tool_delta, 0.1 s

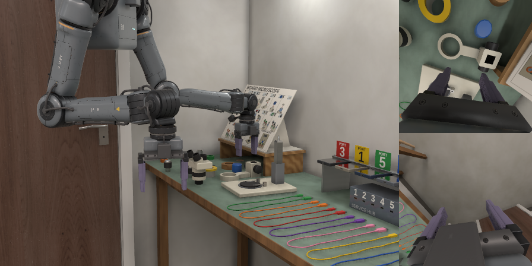R -93 334 1231, 0 100 0, -99 0 -15, 94. L 194 410 2034, 0 100 0, 86 0 51, 67. Base. Camera 528, 0 16 99, 100 0 0

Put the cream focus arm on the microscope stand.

R500500500 L511516516500500511500 B500500500
